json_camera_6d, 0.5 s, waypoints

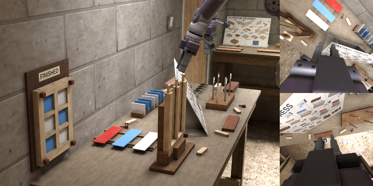R 324 -201 2092, -1 96 27, 39 -24 89, 27. L 173 -105 1828, -36 90 25, -9 -30 95, 30. Base. Camera 710, 1 -96 -27
{"right": {"position": [0.324, -0.201, 2.092], "rotation": [-0.921, -0.113, 0.372, 0.388, -0.242, 0.889], "gripper": 0.027}, "left": {"position": [0.173, -0.105, 1.828], "rotation": [-0.930, -0.314, -0.192, -0.094, -0.302, 0.949], "gripper": 0.030}, "base": [0.000, 0.000, 0.000]}

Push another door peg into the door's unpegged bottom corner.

{"right": {"position": [0.324, -0.201, 2.091], "rotation": [-0.921, -0.115, 0.371, 0.389, -0.249, 0.887], "gripper": 0.027}, "left": {"position": [0.151, -0.125, 1.859], "rotation": [-0.911, -0.398, -0.108, 0.004, -0.269, 0.963], "gripper": 0.030}, "base": [0.000, 0.000, 0.000]}
